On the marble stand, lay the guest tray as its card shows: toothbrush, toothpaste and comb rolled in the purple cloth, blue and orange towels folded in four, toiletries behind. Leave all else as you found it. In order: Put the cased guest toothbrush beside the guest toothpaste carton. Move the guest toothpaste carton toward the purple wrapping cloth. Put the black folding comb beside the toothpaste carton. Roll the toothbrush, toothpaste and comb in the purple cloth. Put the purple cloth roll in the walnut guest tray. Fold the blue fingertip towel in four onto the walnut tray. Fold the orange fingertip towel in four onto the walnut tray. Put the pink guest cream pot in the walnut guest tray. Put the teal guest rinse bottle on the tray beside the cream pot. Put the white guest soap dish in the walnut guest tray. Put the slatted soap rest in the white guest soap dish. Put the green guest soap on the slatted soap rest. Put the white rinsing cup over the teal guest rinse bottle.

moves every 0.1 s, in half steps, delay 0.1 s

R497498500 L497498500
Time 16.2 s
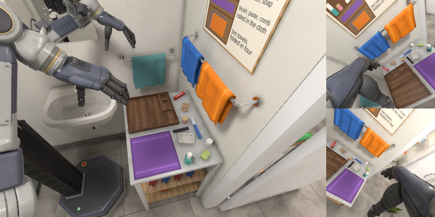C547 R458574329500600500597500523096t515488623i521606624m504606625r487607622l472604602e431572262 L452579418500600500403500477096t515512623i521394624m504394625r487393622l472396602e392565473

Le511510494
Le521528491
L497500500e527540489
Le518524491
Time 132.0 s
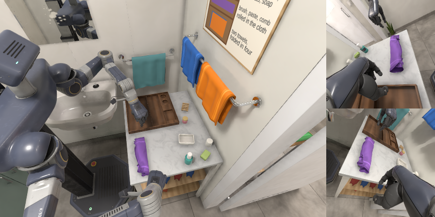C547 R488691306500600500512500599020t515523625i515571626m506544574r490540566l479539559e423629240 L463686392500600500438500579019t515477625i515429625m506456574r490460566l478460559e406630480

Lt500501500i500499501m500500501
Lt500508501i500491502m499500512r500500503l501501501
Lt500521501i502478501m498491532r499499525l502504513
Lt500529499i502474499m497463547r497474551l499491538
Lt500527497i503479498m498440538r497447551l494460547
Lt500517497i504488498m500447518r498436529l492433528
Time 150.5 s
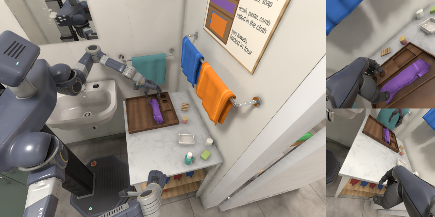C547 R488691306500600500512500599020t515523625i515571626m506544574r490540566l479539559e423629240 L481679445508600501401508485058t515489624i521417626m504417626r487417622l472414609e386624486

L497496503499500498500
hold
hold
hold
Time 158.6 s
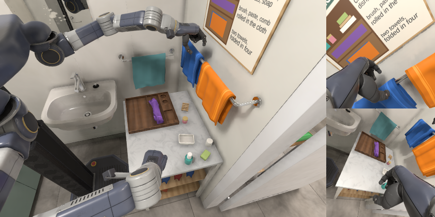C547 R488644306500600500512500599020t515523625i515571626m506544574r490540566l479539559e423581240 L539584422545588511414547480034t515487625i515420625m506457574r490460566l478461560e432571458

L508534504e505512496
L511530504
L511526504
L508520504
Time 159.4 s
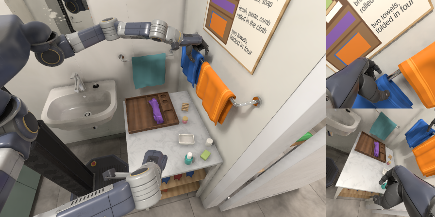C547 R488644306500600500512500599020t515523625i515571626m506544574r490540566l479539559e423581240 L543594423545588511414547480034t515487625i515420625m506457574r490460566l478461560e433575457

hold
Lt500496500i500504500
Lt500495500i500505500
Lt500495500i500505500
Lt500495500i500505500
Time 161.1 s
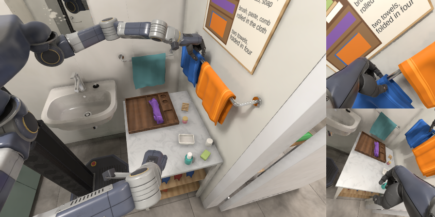C547 R488643306500600500512500599020t515523625i515571626m506544574r490540566l479539559e423581240 L543594423545588511414547480009t515471626i516438626m506457574r490460566l478461560e433575457

Lt501488497i502511497m500500498r500500498l500500498
Lt501486496i502512496m500500497r500500497l501500497
Lm500500497
Lm500500497r500500497l501499497
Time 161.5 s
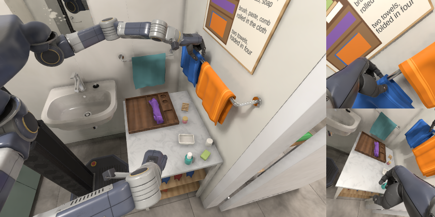C547 R488643306500600500512500599020t515523625i515571626m506544574r490540566l479539559e423581240 L543594423545588511414547480008t515470625i516439626m506456572r490460563l479461557e433575457

Lm500500497r500500497
Lm500500497l500500498
Lm500500497r500500497l500500498
Lm500500497
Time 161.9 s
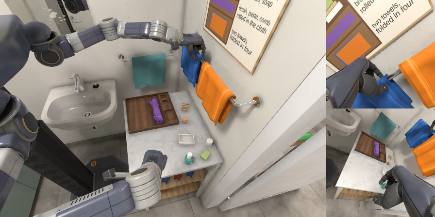C547 R488643306500600500512500599020t515523625i515571626m506544574r490540566l479539559e423581240 L543594423545588511414547480008t515470625i516438626m506456568r490460560l479460554e433575457

Lm500500497r500499498l500499498
hold
Lm500499498l500499499
Lr499499499
L496498501
L496496501
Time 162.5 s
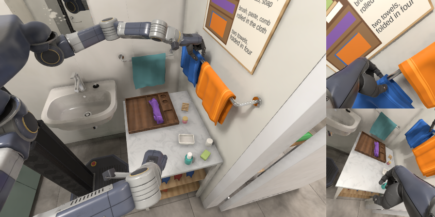C547 R488643306500600500512500599020t515523625i515571626m506544574r490540566l479539559e423581240 L543594423545588511414547480009t515470625i516438626m506455565r490459558l478459552e433575457

L496494501r500499499
L494492499
L493492501
L494492502i501511497
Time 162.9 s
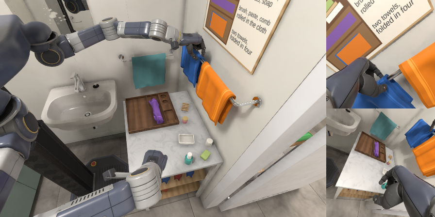C547 R488643306500600500512500599020t515523625i515571626m506544574r490540566l479539559e423581240 L543593422545588511414547480007t515469625i516439626m506455564r490458557l478459552e433575457

L496494501
L496496501
L497496503
L497496503
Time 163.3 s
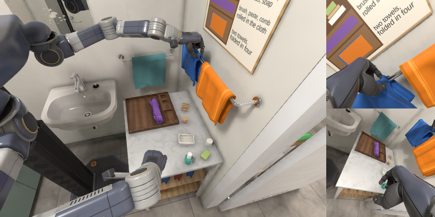C547 R488643306500600500512500599020t515523625i515571626m506544574r490540566l479539559e423581240 L542592422545588511414547480000t515463624i516443625m506455564r490458557l478459552e433574457

L494494502
L493494501
L493492501
L493492501
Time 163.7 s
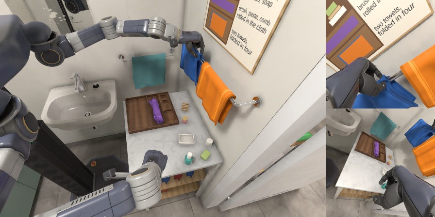C547 R488644306500600500512500599020t515523625i515571626m506544574r490540566l479539559e423581240 L542591422545588511414547480000t515463624i516443625m506455564r490458557l478459552e432574458

L493494501
L496494501
L496494501
L493494501
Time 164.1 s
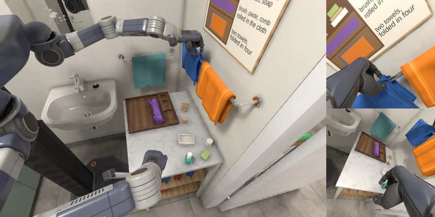C547 R488643306500600500512500599020t515523625i515571626m506544574r490540566l479539559e423581240 L541590422545588511414547480000t515463624i516443625m506455564r490458557l478459552e432573458

L493494501
L494494502
L494494502
L493492501
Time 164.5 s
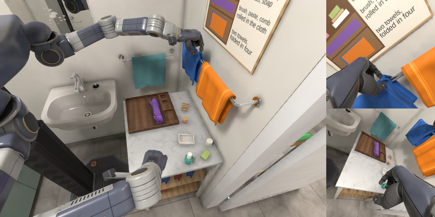C547 R488643306500600500512500599020t515523625i515571626m506544574r490540566l479539559e423581240 L540589422545588511414547480000t515463624i516443625m506455564r490458557l478459552e432573458

L494492499
L496494501
L494494502
L493492501
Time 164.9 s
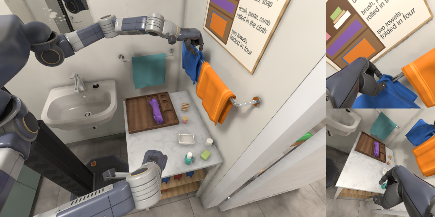C547 R488643306500600500512500599020t515523625i515571626m506544574r490540566l479539559e423581240 L540588422545588511414547480000t515463624i516443625m506455564r490458557l478459552e432572458

L493492501
L493494501
hold
hold
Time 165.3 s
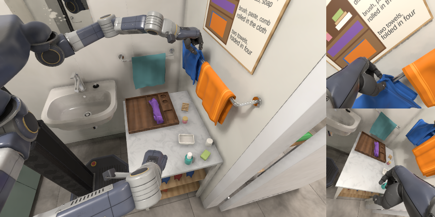C547 R488643306500600500512500599020t515523625i515571626m506544574r490540566l479539559e423581240 L539587422545588511414547480000t515463624i516443625m506455564r490458557l478459552e431572458

hold
hold
hold
hold
hold
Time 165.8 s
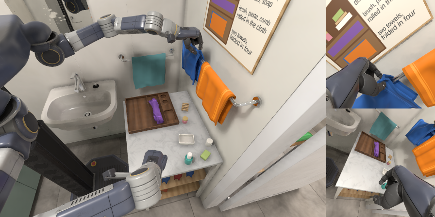C547 R488644306500600500512500599020t515523625i515571626m506544574r490540566l479539559e423581240 L539587422545588511414547480000t515463624i516443625m506455564r490458557l478459552e431572458

L497492505t501491498i502510497
L493486508t501490497m500500499l500500499e497492503
L492478512i502511496r500499499l500499499e494488505
L490474516t501490497e494488505
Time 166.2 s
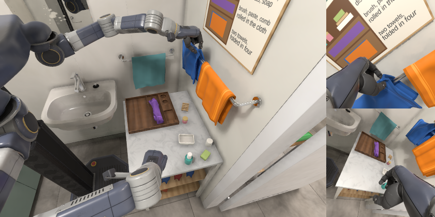C547 R488643306500600500512500599020t515523625i515571626m506544574r490540566l479539559e423581240 L539585422545588511414547480000t515463624i517444625m506455564r490458557l478459552e431570459

L489470519m500500499e491484505
L489466519r500500499
L488466520
L488464520
